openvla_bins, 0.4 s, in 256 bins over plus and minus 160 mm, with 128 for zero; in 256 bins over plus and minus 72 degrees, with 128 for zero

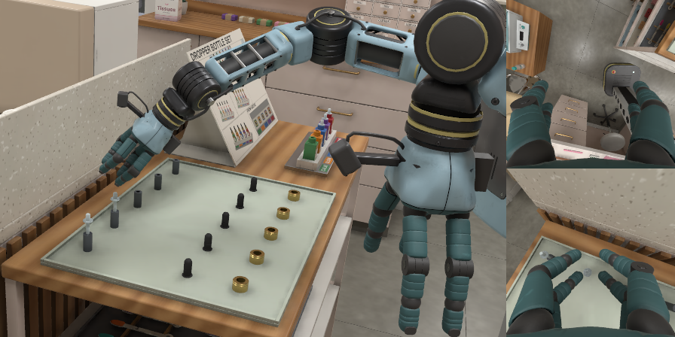R -257 1 1194, -71 67 21, -10 -39 92, 23, tips 19 -20 131, 19 20 131, -19 19 131, -19 -19 131. L 143 99 590, -10 92 37, -6 -38 92, 112, tips 19 66 131, 19 -66 131, -19 -66 131, -19 66 131. Base. Camera 1459, 10 -92 -38

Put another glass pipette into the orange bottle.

127 129 128 128 128 128 53 128 128 128 128 128 128 128 128 128 128 128 128 128 128 128 128 128 128 255 128 128 128 128 128 128 128 128 128 128 128 128 128 128 128
